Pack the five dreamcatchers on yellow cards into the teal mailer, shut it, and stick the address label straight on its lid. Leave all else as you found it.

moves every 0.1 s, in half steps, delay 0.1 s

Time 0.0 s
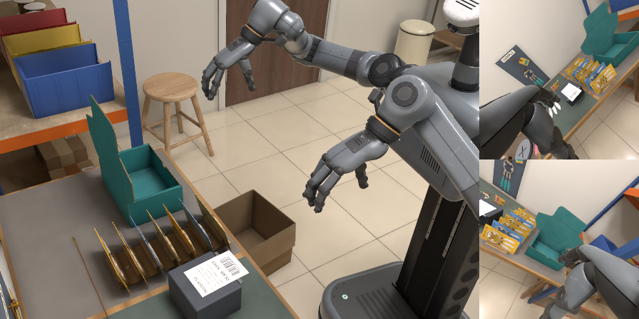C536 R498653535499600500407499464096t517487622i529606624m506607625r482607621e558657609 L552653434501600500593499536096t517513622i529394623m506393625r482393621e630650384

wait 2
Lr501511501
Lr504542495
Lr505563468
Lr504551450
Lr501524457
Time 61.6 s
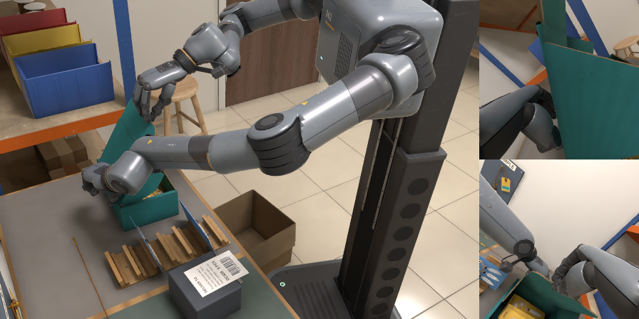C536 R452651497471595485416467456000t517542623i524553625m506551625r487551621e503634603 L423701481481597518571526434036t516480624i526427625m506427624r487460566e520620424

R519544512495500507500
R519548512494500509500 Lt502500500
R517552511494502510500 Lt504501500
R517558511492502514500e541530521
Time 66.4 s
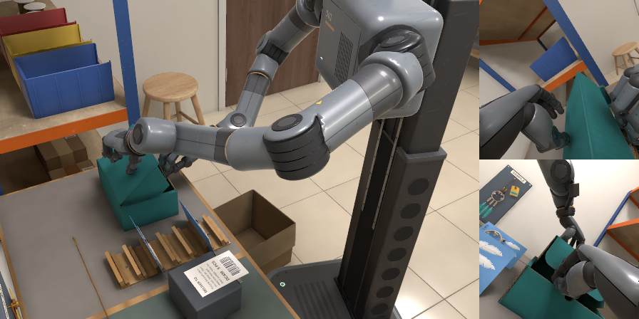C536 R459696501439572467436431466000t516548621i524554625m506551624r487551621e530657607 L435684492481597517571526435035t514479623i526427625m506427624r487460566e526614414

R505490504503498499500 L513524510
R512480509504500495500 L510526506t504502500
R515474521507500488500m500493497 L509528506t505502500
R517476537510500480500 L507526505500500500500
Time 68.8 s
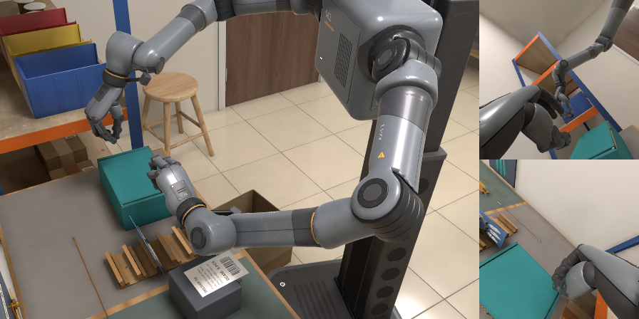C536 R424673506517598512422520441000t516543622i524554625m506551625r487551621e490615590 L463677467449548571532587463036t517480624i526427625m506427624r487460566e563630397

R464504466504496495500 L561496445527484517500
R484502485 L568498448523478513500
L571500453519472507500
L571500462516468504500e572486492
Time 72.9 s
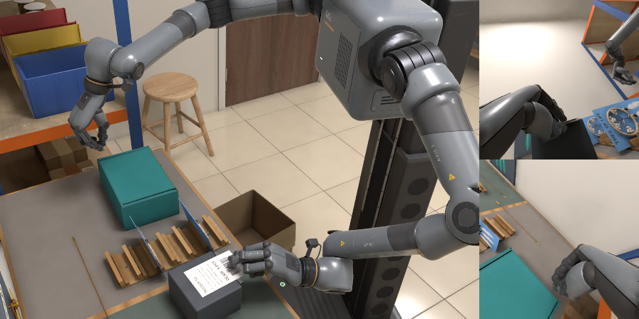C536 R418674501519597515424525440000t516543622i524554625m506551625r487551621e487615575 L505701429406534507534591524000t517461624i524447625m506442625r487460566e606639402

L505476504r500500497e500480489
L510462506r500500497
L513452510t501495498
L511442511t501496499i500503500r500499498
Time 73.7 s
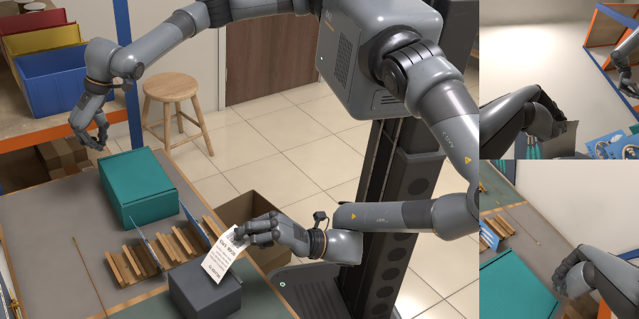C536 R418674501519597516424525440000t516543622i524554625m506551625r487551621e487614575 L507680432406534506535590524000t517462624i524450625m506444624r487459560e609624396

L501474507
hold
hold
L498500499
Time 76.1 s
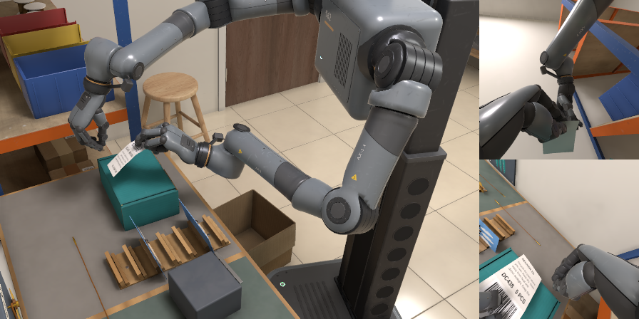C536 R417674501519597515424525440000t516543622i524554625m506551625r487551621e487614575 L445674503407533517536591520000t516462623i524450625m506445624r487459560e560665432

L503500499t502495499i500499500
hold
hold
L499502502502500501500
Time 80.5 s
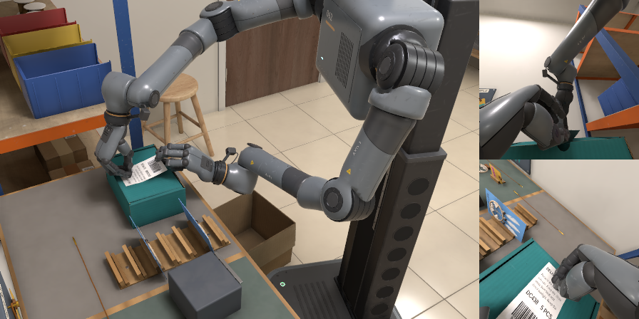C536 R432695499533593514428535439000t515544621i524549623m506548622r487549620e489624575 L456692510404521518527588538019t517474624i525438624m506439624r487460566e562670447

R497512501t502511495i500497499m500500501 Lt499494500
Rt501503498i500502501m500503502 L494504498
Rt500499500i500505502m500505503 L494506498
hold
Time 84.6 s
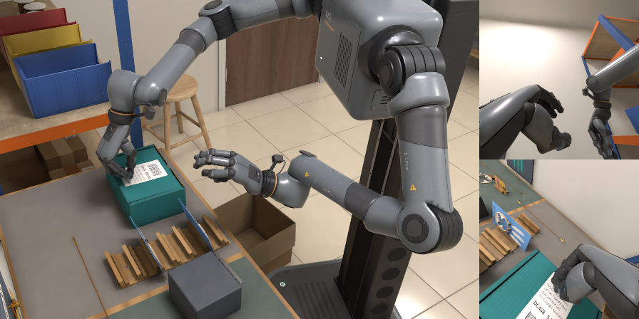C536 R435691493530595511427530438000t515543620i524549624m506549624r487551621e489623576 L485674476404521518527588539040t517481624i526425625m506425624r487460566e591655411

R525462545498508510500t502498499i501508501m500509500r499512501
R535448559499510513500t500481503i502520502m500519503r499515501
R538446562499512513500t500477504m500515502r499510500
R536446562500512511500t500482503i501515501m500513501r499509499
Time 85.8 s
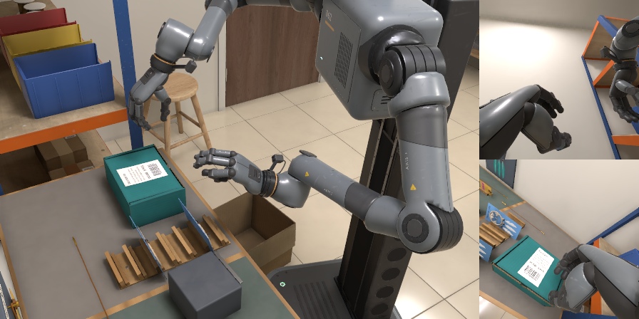C536 R449668519512599507413514452031t516523623i526570625m506571625r485570621e500613611 L485673477404521518527588539040t517481624i526425625m506425624r487460566e591655411

Re499492502
hold
hold
hold
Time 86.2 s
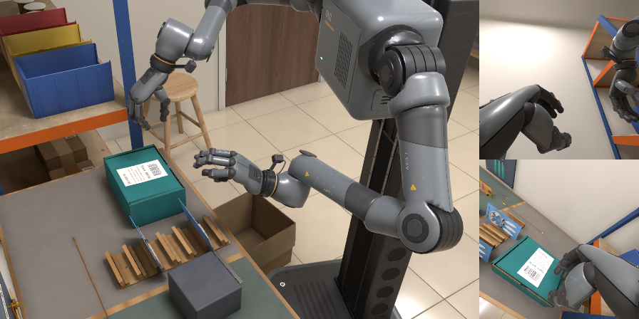C536 R449668519512599507413514452030t517523624i526570625m506570625r485570621e500612611 L485673477404521518527588539040t517481624i526425625m506425624r487460566e591655411

hold
hold
hold
hold
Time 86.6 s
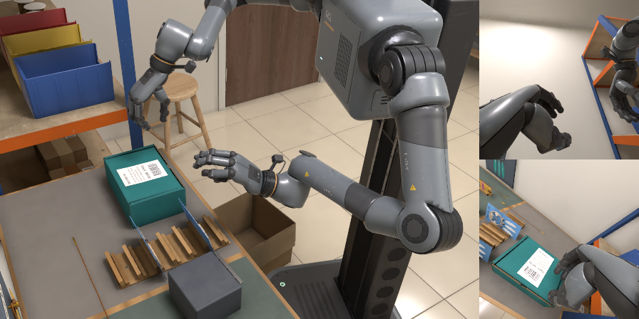C536 R449668519512599507413514452030t517523624i526570625m506570625r485570621e500612611 L485674476404521518527588539040t517481624i526425625m506425624r487460566e591655411

hold
hold
hold
hold
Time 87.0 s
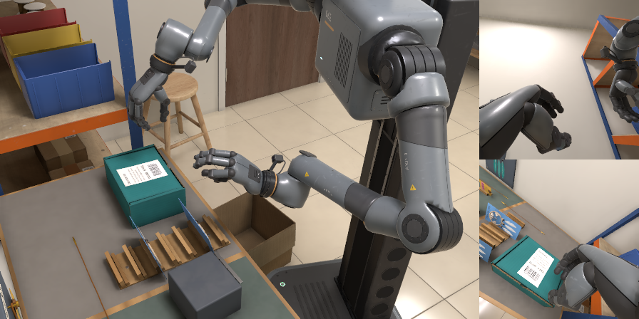C536 R449668519512599507413514452030t517523624i526570625m506570625r485570621e500612611 L485674476404521518527588539040t517481624i526425625m506425624r487460566e591655411

hold
hold
hold
hold
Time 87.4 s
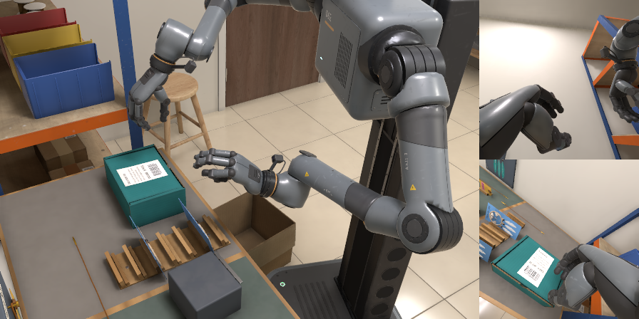C536 R449668519512599507413514452030t517523624i526570625m506570625r485570621e500612611 L485674476404521518527588539040t517481624i526425625m506425624r487460566e591655411

done
